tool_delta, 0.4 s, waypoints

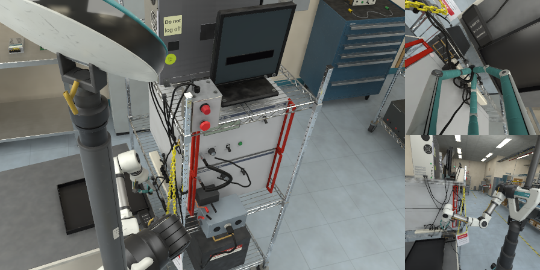R -165 1461 1205, 21 94 26, -81 2 58, 6, tips 0 -10 198, 10 3 199, -5 7 198. Base. Camera 1608, 4 67 74, 100 -6 0

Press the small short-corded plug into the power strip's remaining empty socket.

R491500499501500510494t500509497i486495495m508491496 B500500500
